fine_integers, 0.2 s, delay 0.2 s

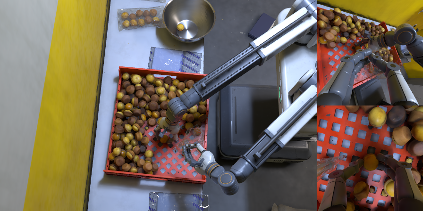R 642 306 27, 18 30 -94, 87 -50 0, 30, tips 0 -23 145, 12 22 147, -12 24 147. L 549 389 220, 56 -62 -55, -36 -78 52, 0, tips 0 3 146, 12 -4 148, -12 -4 148. Camera 661 725 1664, 1 -33 -94, -100 -5 1
64177,30578,2680,-25333,-14693,-4638,2962,0,-2340,14548,1152,2242,14676,-1152,2421,14655,54857,38930,21961,23012,-1974,9035,0,0,299,14608,1151,-419,14801,-1151,-445,14803

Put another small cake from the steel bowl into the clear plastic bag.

63918,30103,5671,-25389,-14590,-4761,2816,0,-2321,14529,1151,2162,14667,-1151,2340,14654,54855,38927,21965,23009,-1975,9040,0,0,-735,14124,1151,579,14309,-1151,569,14334
